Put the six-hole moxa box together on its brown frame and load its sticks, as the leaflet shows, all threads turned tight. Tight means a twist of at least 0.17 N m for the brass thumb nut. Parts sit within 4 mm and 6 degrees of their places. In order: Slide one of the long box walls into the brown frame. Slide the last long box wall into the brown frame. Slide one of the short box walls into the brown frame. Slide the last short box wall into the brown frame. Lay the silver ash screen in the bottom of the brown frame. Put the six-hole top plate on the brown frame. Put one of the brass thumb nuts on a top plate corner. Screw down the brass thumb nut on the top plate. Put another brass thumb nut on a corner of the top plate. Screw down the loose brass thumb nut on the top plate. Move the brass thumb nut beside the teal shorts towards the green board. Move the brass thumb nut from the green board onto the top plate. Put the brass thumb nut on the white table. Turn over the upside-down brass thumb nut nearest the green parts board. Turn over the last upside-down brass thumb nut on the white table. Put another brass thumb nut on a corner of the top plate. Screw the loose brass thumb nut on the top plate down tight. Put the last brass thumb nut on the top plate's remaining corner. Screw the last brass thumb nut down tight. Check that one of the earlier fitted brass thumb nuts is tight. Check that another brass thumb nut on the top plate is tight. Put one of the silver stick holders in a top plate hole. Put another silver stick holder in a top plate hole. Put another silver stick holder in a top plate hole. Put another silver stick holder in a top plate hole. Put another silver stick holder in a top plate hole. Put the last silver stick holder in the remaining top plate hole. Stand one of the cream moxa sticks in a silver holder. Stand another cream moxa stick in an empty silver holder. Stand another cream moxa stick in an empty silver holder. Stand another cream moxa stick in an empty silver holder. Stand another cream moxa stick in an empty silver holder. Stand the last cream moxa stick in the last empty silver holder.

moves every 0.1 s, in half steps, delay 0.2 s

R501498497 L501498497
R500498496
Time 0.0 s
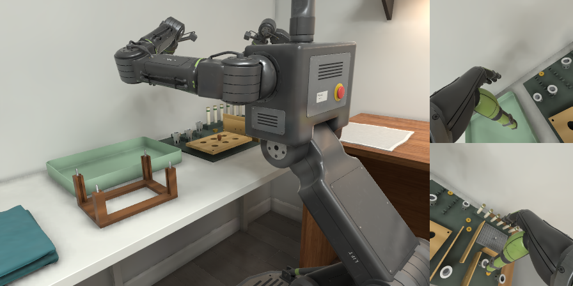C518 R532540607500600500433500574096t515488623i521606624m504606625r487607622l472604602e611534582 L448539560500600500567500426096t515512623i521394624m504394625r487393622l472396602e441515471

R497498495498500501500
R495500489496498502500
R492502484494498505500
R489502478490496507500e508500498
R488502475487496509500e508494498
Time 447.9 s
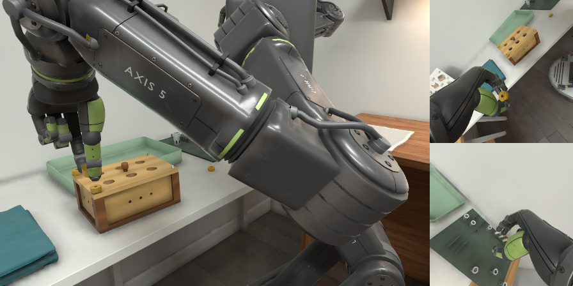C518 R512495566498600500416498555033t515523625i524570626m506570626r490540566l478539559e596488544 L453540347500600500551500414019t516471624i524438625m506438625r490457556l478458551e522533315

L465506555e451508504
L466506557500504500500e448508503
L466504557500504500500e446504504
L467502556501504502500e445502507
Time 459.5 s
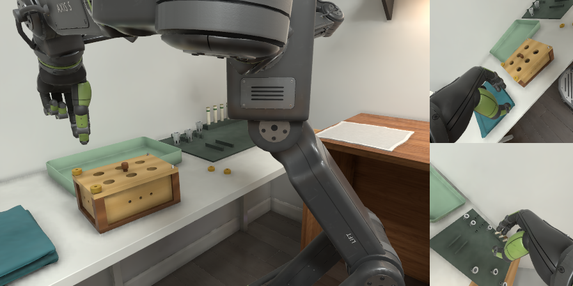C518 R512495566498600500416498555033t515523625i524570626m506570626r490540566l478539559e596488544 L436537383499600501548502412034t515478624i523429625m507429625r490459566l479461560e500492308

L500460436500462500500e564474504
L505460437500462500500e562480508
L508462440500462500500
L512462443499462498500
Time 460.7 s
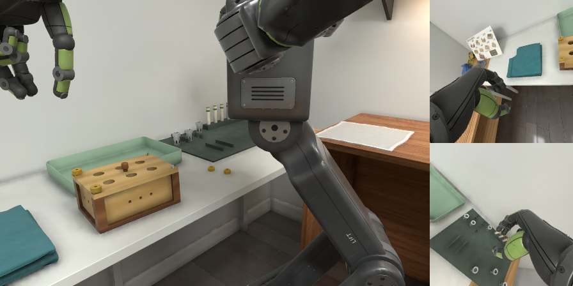C518 R512495566498600500416498555033t515523625i524570626m506570626r490540566l478539559e596488544 L445512343498600501598502479034t515478624i523429625m507429625r490459566l479461560e541475318

L534480465500470500500e529532506
L527490473499478498500e521528503
L514496487499488498500e510514502
Le503504501
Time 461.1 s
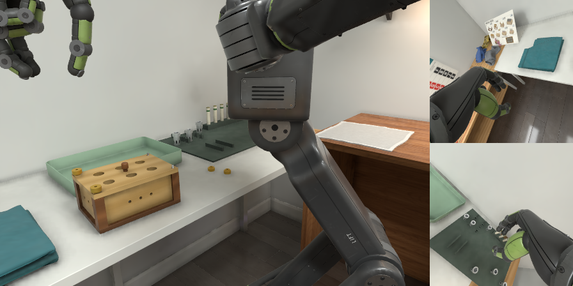C518 R512495566498600500416498555033t515523625i524570626m506570626r490540566l478539559e596488544 L454505334498600501600502506034t515478624i523429625m507429625r490459566l479461560e549480320

hold
hold
hold
hold
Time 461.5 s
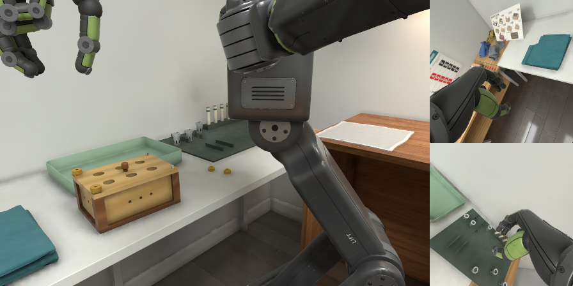C518 R512495566498600500416498555033t515523625i524570626m506570626r490540566l478539559e596488544 L456505332498600500599502511034t515478624i523429625m507429625r490459566l479461560e551482320

hold
L496498502
hold
L496500502
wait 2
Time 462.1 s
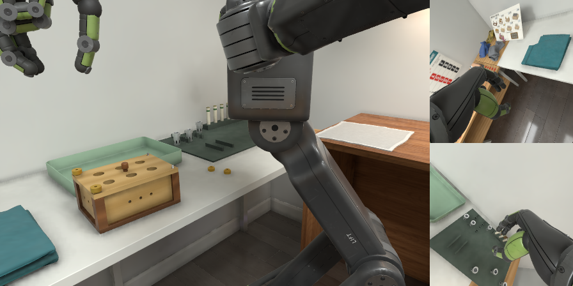C518 R512495566498600500416498555033t515523625i524570626m506570626r490540566l478539559e596488544 L456505333498600500599502511034t515478624i523429625m507429625r490459566l479461560e550481320

Rt500499500i500502500m500500499
Rt500492501i499511501m499492495
Rt500480501i497522501m499478478
Rt500474500i494526499m500474459
Rt500474498i494520498m499483461
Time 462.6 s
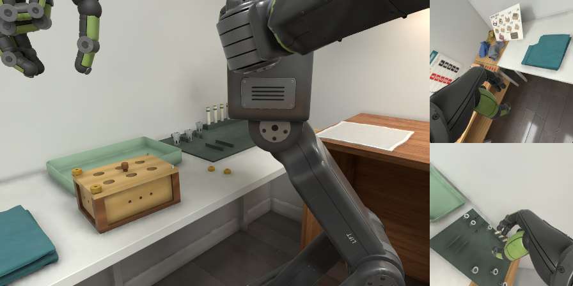C518 R512495566498600500416498555038t515518625i523578627m506565622r490540566l478539559e596488544 L456505333498600500599502511034t515478624i523429625m507429625r490459566l479461560e550481320

Rt500483497i496514497m501496477
Ri497507498m501500489
hold
hold
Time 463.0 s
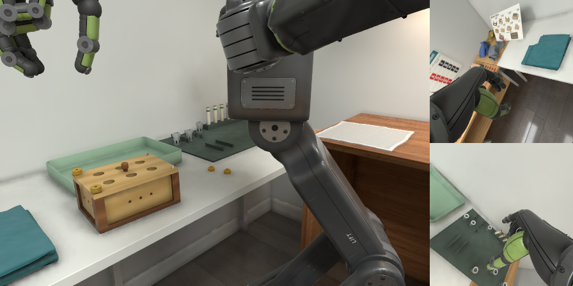C518 R512495566498600500416498555069t515489623i517604624m506543579r490540566l478539559e596488544 L456505333498600500599502511034t515478624i523429625m507429625r490459566l479461560e550481320

Rm500500499
R496506495500494500500t500517502i499489502
R490516489501486502500
R488528484501476502500t500514501i500487501
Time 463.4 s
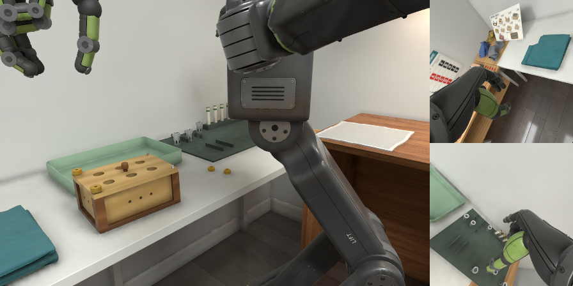C518 R512495566498600500416498555071t515488623i516605624m506543575r490540566l478539559e596488544 L456505333498600500599502511034t515478624i523429625m507429625r490459566l479461560e550481320

R485540478499468503500t500509500i500489500
R483548475500464504500t500510499i500490499
R484552472500462504500t500511500i500490500
R483552470500462504500t500511500i500489500
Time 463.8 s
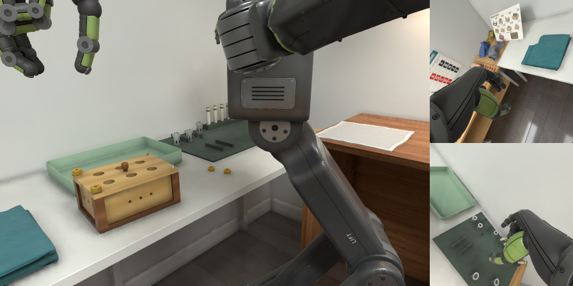C518 R509502562496600500407496537043t515508625i515588626m506543575r490540566l478539559e596493544 L456505333498600500599502511034t515478624i523429625m507429625r490459566l479461560e550481320

R484550472500462504500t500501500i500497500
R486552471502462504500t501511498i501487498m500500498r500500498l501500499
R485554469502464504500t500502500i500495500m500500499r500500499l501500500
R484552468502464504500t500503500
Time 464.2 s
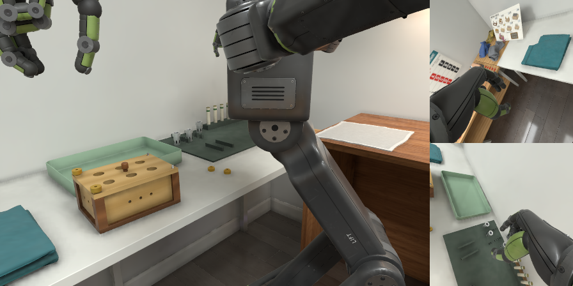C518 R506514556493600499401493509028t515517625i515578625m506543575r490540566l478539559e598502543 L456505333498600500599502511034t515478624i523429625m507429625r490459566l479461560e550481320

R484552468502462504500t500508499i500492499l500500499
R485554469503462505500t500499500i500499500m500500501r500500501l500500501e497532499
R487554469503464505500t500498500i500502500l500500501
R486554467502464504500l500500501
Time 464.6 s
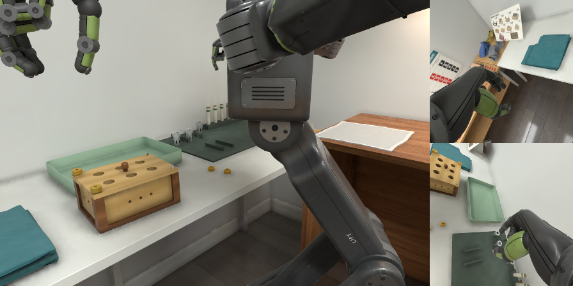C518 R503526549490600499402491480015t515525624i515568625m506543573r490540565l479539559e598507543 L456505333498600500599502511034t515478624i523429625m507429625r490459566l479461560e550481320

R486552467502464504500
R485554465503462505500
R487556464503462505500
R487554464504464505500
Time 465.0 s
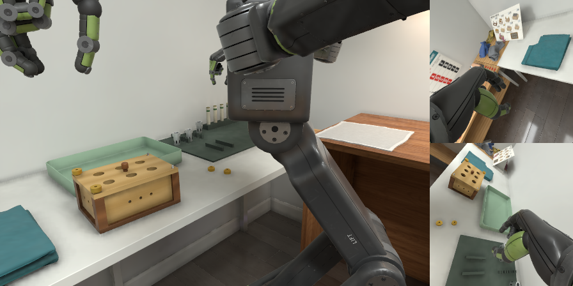C518 R500538542487599499412488454022t515521624i515573625m506543574r490540566l479539560e597512544 L456505333498600500599502511034t515478624i523429625m507429625r490459566l479461560e550482320

R487554464504464505500e485510514
R489556463504462505500e482508518
R488556461504464505500e479502521
R488556461504464505500e473500527
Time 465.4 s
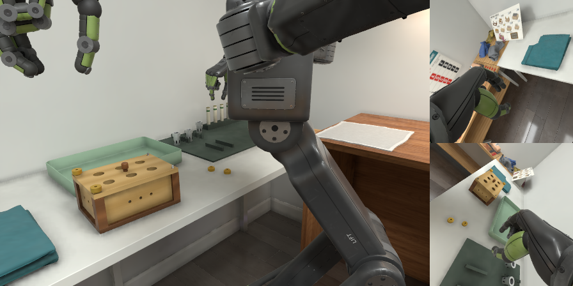C518 R497551533484599498429487431022t515521624i515573625m506543574r490540566l479539560e594514547 L456505333498600500599502511034t515478624i523429625m507429625r490459566l479461560e550482320

R488554461505464506500e468494529
R490556461507464505500e462494532
R490558461507464505500e453492536
R489558459506464504500e440482545
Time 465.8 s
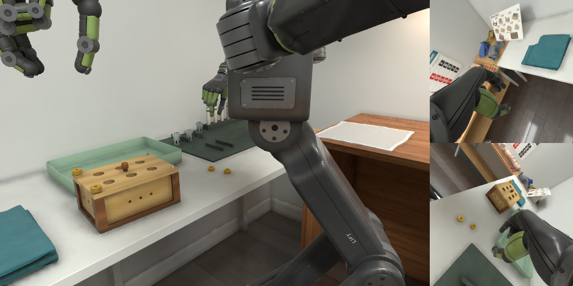C518 R495564525481598498451489413022t515521624i515573625m506543574r490540566l479539560e587513553 L456505333498600500599502511034t515478624i523429625m507429625r490459566l479461560e550481320

R489558459506464504500e425466552
R489560459505464506500e412460552
R490562458505462506500e394468548
R490562456507462505500
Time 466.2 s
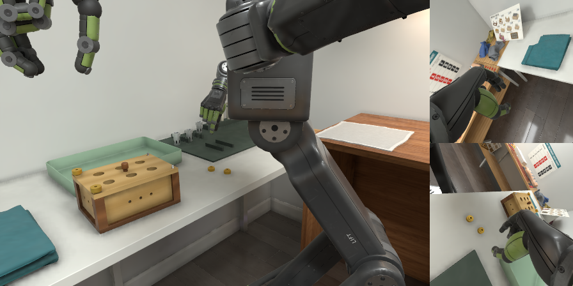C518 R492577515479598498477493403022t515521624i515573625m506543574r490540566l479539560e574509563 L456505333498600500599502511034t515478624i523429625m507429625r490459566l479461560e550482320

R490566456509464505500
R491564460506470504500e396516515 Le501500502
R496556469504476505500e426532503
R498540479502486504500
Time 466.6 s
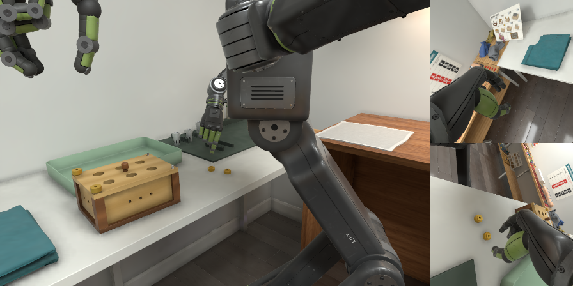C518 R490592506476597497506498400022t515521624i515573625m506543574r490540566l479539560e548504572 L456505333498600500599502511034t515478624i523429625m507429625r490459566l479461560e551481320

R498516492501494502500
hold
hold
hold
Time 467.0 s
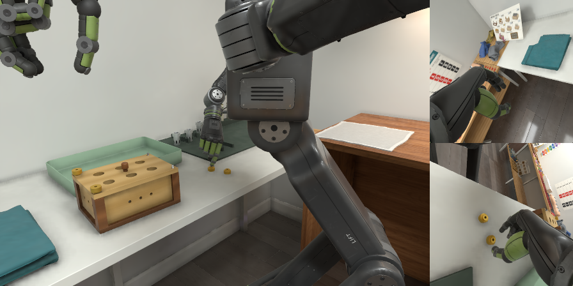C518 R490599502474597496514500401022t515521624i515573625m506543574r490540566l479539560e536509572 L456505333498600500599502511034t515478624i523429625m507429625r490459566l479461560e551481321

hold
hold
R496498500
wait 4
Re511508499
Re517514498
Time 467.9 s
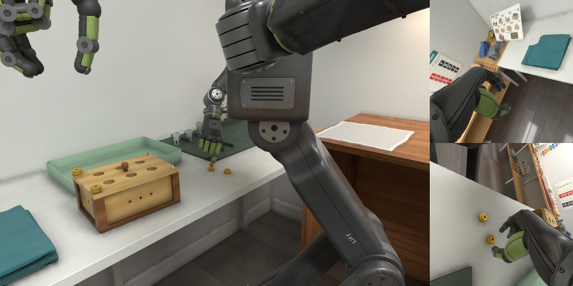C518 R489598502474597496514500401022t515521624i515573625m506543574r490540566l479539560e536509572 L456505333498600500599502511034t515478624i523429625m507429625r490459566l479461560e551481321

hold
Re513510498
Re516516497
hold
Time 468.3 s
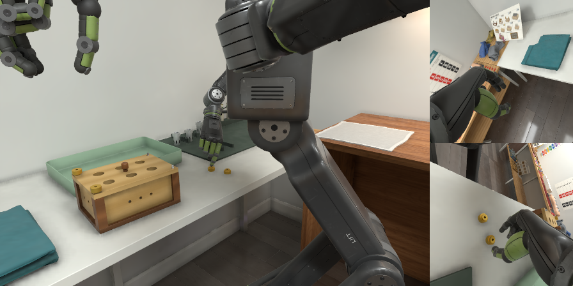C518 R489598502475597496514500401022t515521624i515573625m506543574r490540566l479539560e538511572 L456505333498600500599502511034t515478624i523429625m507429625r490459566l479461560e551481321

Re510510497
Re513516496
hold
Re510510497
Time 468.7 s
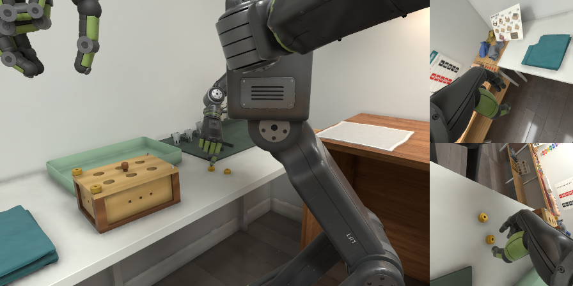C518 R489598502474597496514500401022t515521624i515573625m506543574r490540566l479539560e541513572 L456505333498600500599502511034t515478624i523429625m507429625r490459566l479461560e551481321

Re513514496
hold
R498500501e513514496
Re515516495
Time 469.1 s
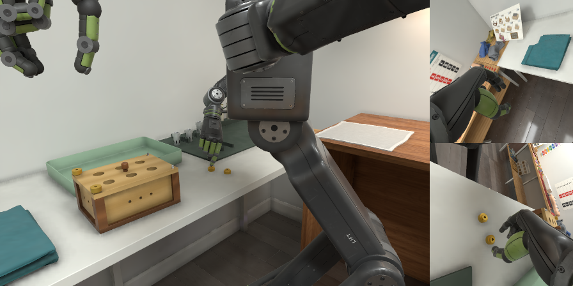C518 R489598502474597496514500401022t515521624i515573625m506543574r490540566l479539560e544516571 L456505333498600500599502511034t515478624i523429625m507429625r490459566l479461560e551481321

Re513516494
Re513516494
Re516520492
Re515522490
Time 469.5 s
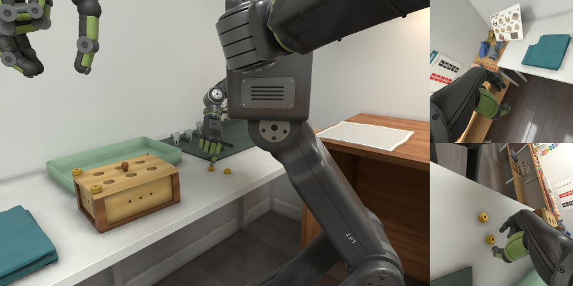C518 R489598502474597496514500401022t515521624i515573625m506543574r490540566l479539560e547519570 L456505333498600500599502511034t515478624i523429625m507429625r490459566l479461560e551481321

Re517524489
Re520528486
Re525532483
R497500499e524536481
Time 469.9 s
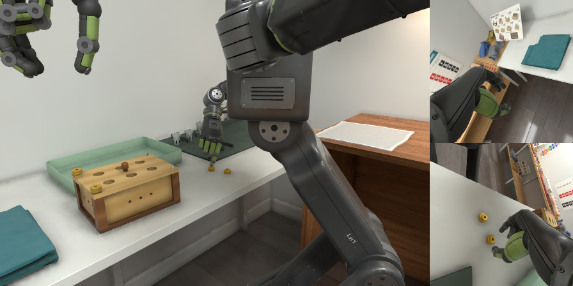C518 R489598502474597496514500401022t515521624i515573625m506543574r490540566l479539560e550524568 L456505333498600500599502511034t515478624i523429625m507429625r490459566l479461560e551481321

Re526542476
Re530548470
Re532552464
Re529556459
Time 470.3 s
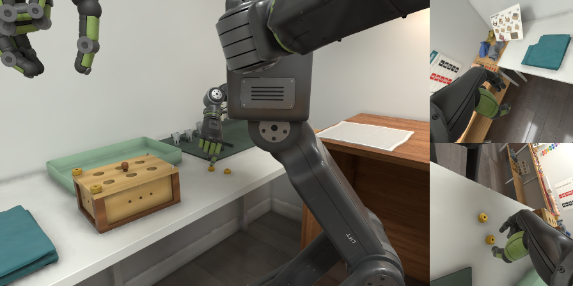C518 R489598502474597496514500401022t515521624i515573625m506543574r490540566l479539560e556532564 L456505333498600500599502511034t515478624i523429625m507429625r490459566l479461560e551481321

Re528558453
Re525560446
R497500499499500503500e523552447
R500502500499500507500e524524466
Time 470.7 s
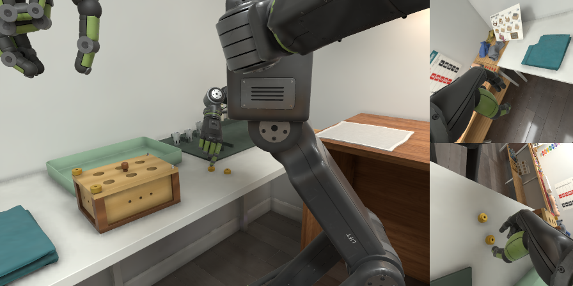C518 R489598502474597496514500401022t515521624i515573625m506543574r490540566l479539560e563543555 L456505333498600500599502511034t515478624i523429625m507429625r490459566l479461560e551481321

R503504501498500514500
R503506501496500524500
R503510501494500529500
R504510503495500531500
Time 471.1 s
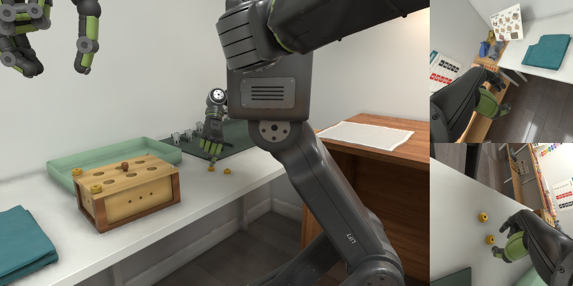C518 R489599502468595495514500401022t515521624i515573625m506543574r490540566l479539560e569549547 L456505333498600500599502511034t515478624i523429625m507429625r490459566l479461560e551481321

R504512505497500530500
R504512505497500530500
R504514505496500529500
R505514502496498529500e539500456
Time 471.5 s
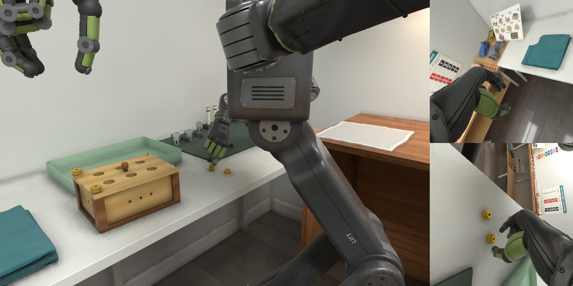C518 R490601502448585493514500401022t515521624i515573625m506543574r490540566l479539560e580547541 L456505333498600500599502511034t515478624i523429625m507429625r490459566l479461560e551481321

R504512500495498527500
R503508501497498521500
R503508501498500514500
R500510500499500507500
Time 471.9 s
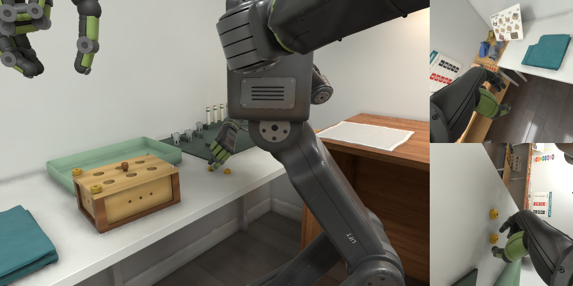C518 R491603503431572490515500401022t515521624i515573625m506543574r490540566l479539560e588546532 L456505333498600500599502511034t515478624i523429625m507429625r490459566l479461560e550481320

R498510501
R498508501
R498506501
hold
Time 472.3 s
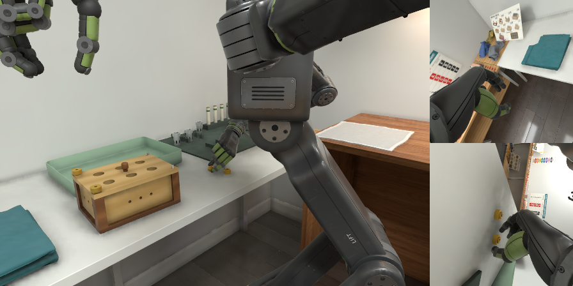C518 R491605503426566490515501401022t515521624i515573625m506543574r490540566l479539560e590547529 L456505333498600500599502511034t515478624i523429625m507429625r490459566l479461560e550481320

hold
R497504504
Rt500505500i500496500
R497504504
hold
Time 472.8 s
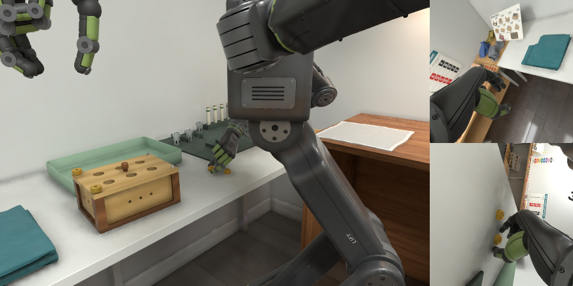C518 R491606503426566489515501401022t514521624i515573625m506543574r490540566l479539560e590547529 L456505333498600500599502511034t515478624i523429625m507429625r490459566l479461560e550481320

Rt501504500i500495500
R497504504
Rt501504500i501494500
Rt501504500i501493500
Rt501504500
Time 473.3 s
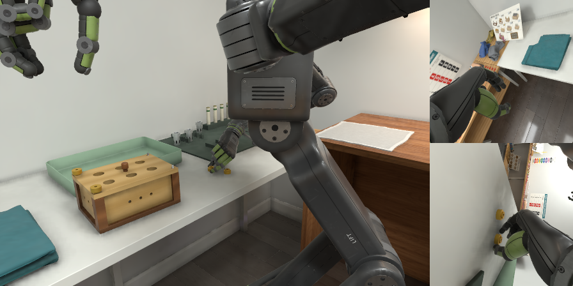C518 R491606503426566489515501401015t514527624i514570626m506543574r490540566l479539560e590548529 L456505332498600500599502511034t515478624i523429625m507429625r490459566l479461560e550481320

Rt501504500i501492499
Rt501504500i501491499
Rt501499500i501491499
Rt501502499i501493498r500500499
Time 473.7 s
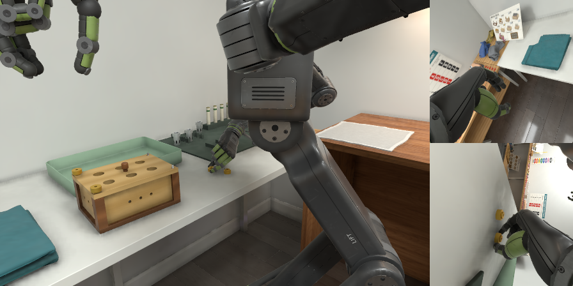C518 R491606503426566489515500401010t514530624i514568626m506543574r490540566l479539560e590548529 L456505332498600500599502511034t515478624i523429625m507429625r490459566l479461560e550481320

Rt502507498i502489497m500501498r500500498l500500498
Rt502513497i502486496m500500497r500500497l501500497
Rm500500497r500500497
Rm500500497r500500497l501501497
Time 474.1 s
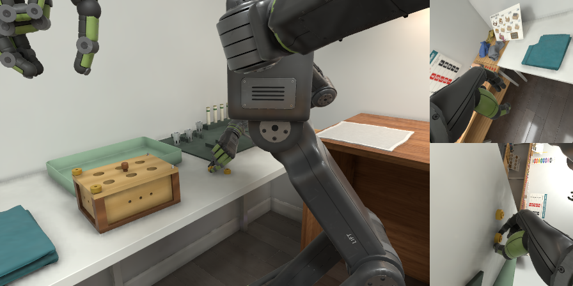C518 R491606503426566489515500401010t514530624i515566626m506544573r490540565l479539559e590548529 L456505332498600500599502511034t515478624i523429625m507429625r490459566l479461560e550481320

Rm500500497r500500497
Rm500500497r500500497l500500498
Rm500500497r500500497l500500498
hold
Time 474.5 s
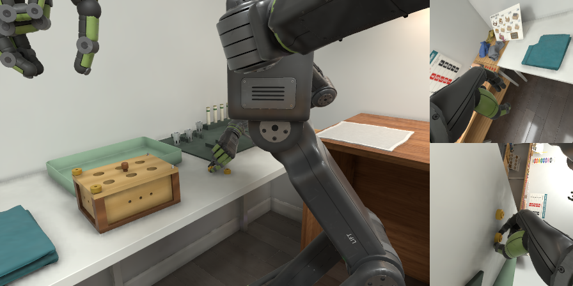C518 R491606503426566489515500401009t514531624i515566626m506544569r490540561l479540555e590548529 L456505332498600500599502511034t515478624i523429625m507429625r490459566l479461560e550481320

R497500504501502493500m500500497r500501497l500501498
R497496504502502486500
R495492503505502478500t502510497m500500497l500501498
R494488501506500471500t501507498i501491498m500501498r499501499
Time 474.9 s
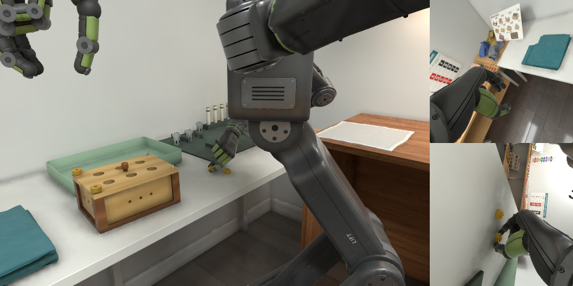C518 R491606503428569490514500401008t514531624i515566626m506544566r491541558l479540553e589548530 L456505332498600500599502511034t515478624i523429625m507429625r490459566l479461560e550481320

R493486499506500466500t500504499i501494499m500501499r499502500
R493488499506500466500t500506499m500500501l500500501
R493490499504500467500m500500502r500500502l500500502
R494490501503500465500m500500503
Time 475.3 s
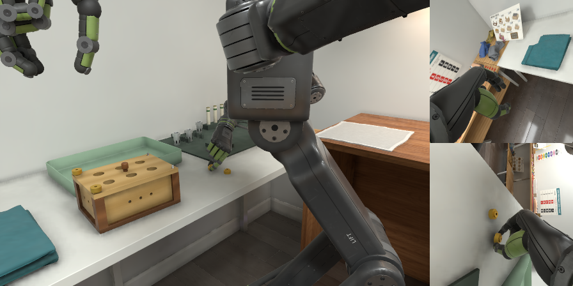C518 R490604503445583493514501401010t515530624i515565626m506545563r490542557l478541551e583547538 L456505333498600500599502511034t515478624i523429625m507429625r490459566l479461560e550481320

R494492501505500464500
R492496502506500466500
R491496500506500466500
R493496499506500466500
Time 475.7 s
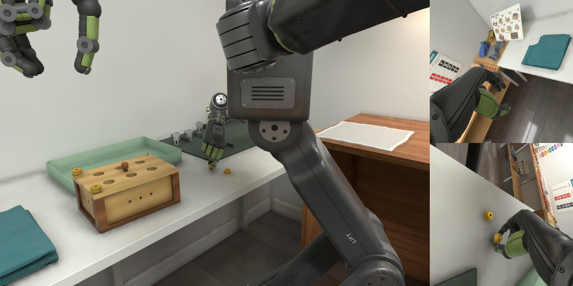C518 R490603502469595496514500401010t515530625i515566626m507544566r490542559l478541553e570549547 L456505333498600500599502511034t515478624i523429625m507429625r490459566l479461560e551481320

R492498502504502467500
R491498500504502467500
R493498499506500466500
R491498500506500466500
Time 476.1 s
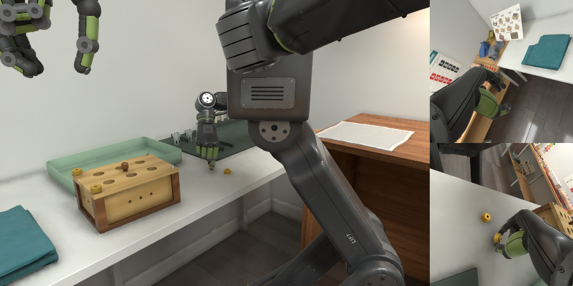C518 R489603502494600499514500401010t514530625i515566626m507544566r490542559l478541553e557553550 L456505333498600500599502511034t515478624i523429625m507429625r490459566l479461560e551481321

R491498500504500467500
R493498499503500465500
R493502499506500466500e443512492
R491504500506500466500e442502500
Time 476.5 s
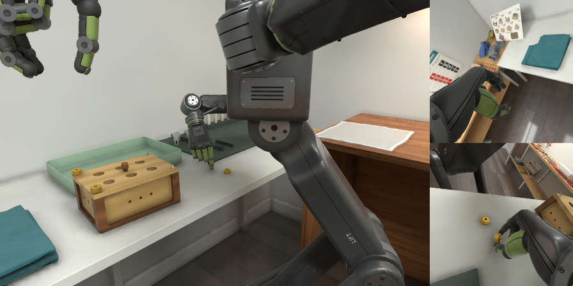C518 R489602502519598503514500401010t514530625i515566626m507544566r490542559l478541553e544558549 L456505333498600500599502511034t515478624i523429625m507429625r490459566l479461560e551481321

R492504502506500466500e444496503
R494506501504500467500e446494500
R494506501504500467500e447494497
R494506501505500469500e451494495
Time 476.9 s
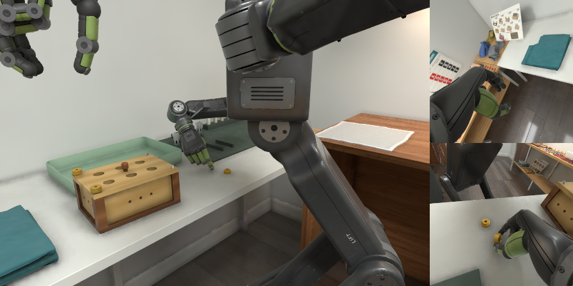C518 R488603502545589506514500401010t514530625i515566626m507544566r490542559l478541553e531559548 L456505333498600500599502511034t515478624i523429625m507429625r490459566l479461560e551481321

R496506500506500475500
R497504499505500482500e473498495
R498502501502500490500
hold
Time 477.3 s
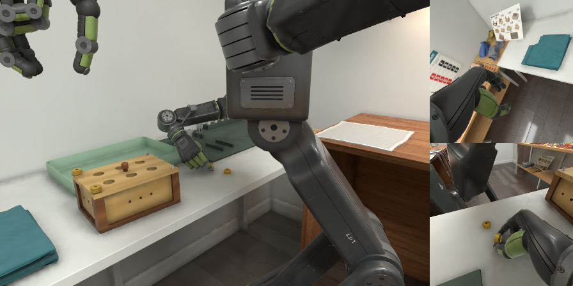C518 R488604502563577509514501401010t514530625i515566626m507544566r490542559l478541553e521558546 L455505333498600500599502511034t515478624i523429625m507429625r490459566l479461560e551481321

Rt502506498l501499501
hold
hold
hold
